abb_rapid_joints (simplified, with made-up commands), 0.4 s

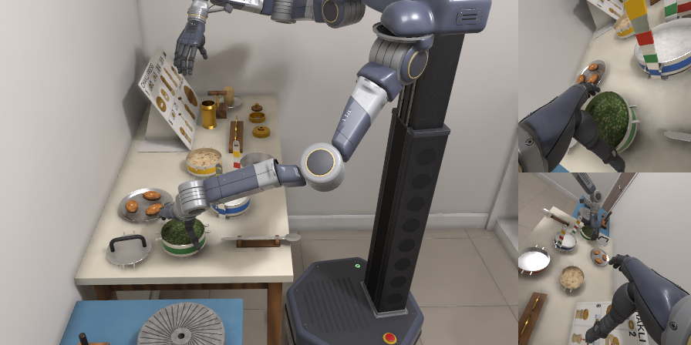R joints 62 78 -71 72 104 -84 -57, 525 -318 322, 0 1 -100, 42 91 0, 96, tips 13 -27 114, 21 121 114, 4 122 116, -13 122 113, -28 116 93. L joints 29 52 -69 37 92 -55 -77, 599 172 37, 2 -4 -100, -43 90 -4, 96, tips 15 29 113, 21 -122 114, 4 -122 115, -13 -123 111, -28 -118 92. Torso joints 696. Base. Camera 531 1156 883, -12 -82 -56, -99 14 -1
T_ROB_R: MoveAbsJ [61.7,78.5,-70.5,71.8,104.1,-84.2,-56.7], v10, fine, tool0;
T_ROB_R: g_MoveTo 96.0;
T_ROB_R: Set_thumb [13.5,-26.7,114.1];
T_ROB_R: Set_index [21.4,120.8,114.4];
T_ROB_R: Set_middle [4.2,121.5,115.7];
T_ROB_R: Set_ring [-12.7,121.8,112.5];
T_ROB_R: Set_little [-28.1,116.3,93.0];
T_ROB_L: MoveAbsJ [29.3,52.1,-69.3,36.9,92.1,-54.9,-76.7], v10, fine, tool0;
T_ROB_L: g_MoveTo 96.0;
T_ROB_L: Set_thumb [15.1,29.0,112.8];
T_ROB_L: Set_index [21.1,-121.8,114.0];
T_ROB_L: Set_middle [3.6,-122.3,114.6];
T_ROB_L: Set_ring [-12.5,-123.1,111.2];
T_ROB_L: Set_little [-28.3,-117.6,91.8];
Set_torso [695.6];
Set_base [0.0,0.0,0.0];

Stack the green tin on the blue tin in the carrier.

T_ROB_R: Set_thumb [14.9,-27.6,113.6];
T_ROB_R: Set_index [21.5,120.8,114.5];
T_ROB_R: Set_middle [4.4,121.7,115.6];
T_ROB_R: Set_little [-28.4,117.7,91.3];
T_ROB_L: MoveAbsJ [29.1,51.9,-69.3,36.7,92.1,-54.8,-76.9], v10, fine, tool0;
T_ROB_L: Set_thumb [15.2,23.6,116.0];
T_ROB_L: Set_index [21.0,-112.5,119.5];
T_ROB_L: Set_middle [3.6,-115.0,119.6];
T_ROB_L: Set_ring [-12.5,-113.9,117.7];
T_ROB_L: Set_little [-28.3,-109.1,99.1];
Set_base [-0.1,0.1,0.0];
